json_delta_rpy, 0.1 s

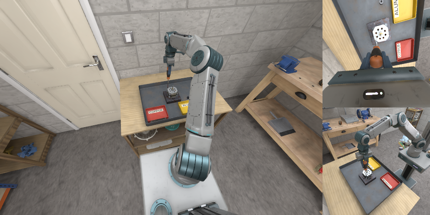R 690 -74 271, -1 1 -100, -99 12 1, 31. Base. Camera -3 134 756, 60 -13 -79, -21 -98 0

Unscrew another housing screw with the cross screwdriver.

{"arm": {"position": {"x": -0.5, "y": 0.4, "z": 0.1}, "rotation": {"roll": -0.3, "pitch": -0.1, "yaw": -12.8}, "grip": 0.00}}
